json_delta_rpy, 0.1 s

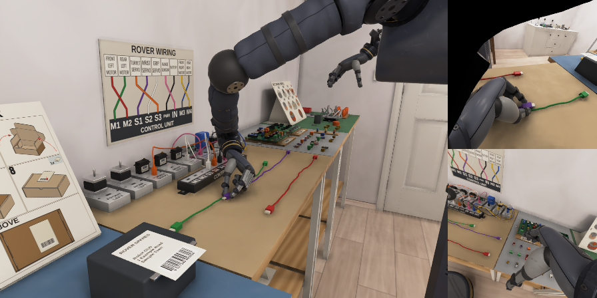R 466 -276 289, -13 31 -94, 92 39 0, 96, tips 15 -12 123, 21 106 124, 4 106 125, -13 107 122, -28 104 102. L 317 387 13, -29 64 -71, 91 41 0, 1, tips 17 -34 125, 18 -57 126, 6 -43 66, -10 -41 58, -21 -40 53. Base. Camera -299 826 335, 80 -54 -25, -55 -83 2

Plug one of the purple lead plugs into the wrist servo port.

{"left": {"position": {"x": 0.4, "y": -0.2, "z": 1.4}, "grip": 0.00, "middle": {"middle_x": 0.0, "middle_y": -1.0, "middle_z": 0.0}, "ring": {"ring_x": -0.9, "ring_y": -0.8, "ring_z": -1.3}}}
